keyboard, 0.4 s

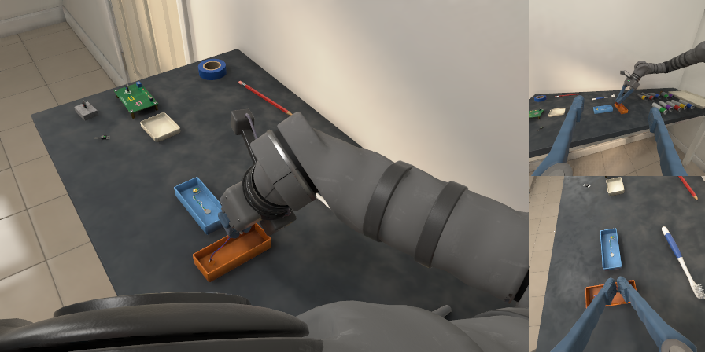R -56 536 499, -32 84 45, 82 0 58, 3. L -424 369 452, 98 7 20, 19 8 -98, 124. Camera 586, -2 67 75, 100 3 0

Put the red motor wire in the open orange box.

R> d3 f14 w1
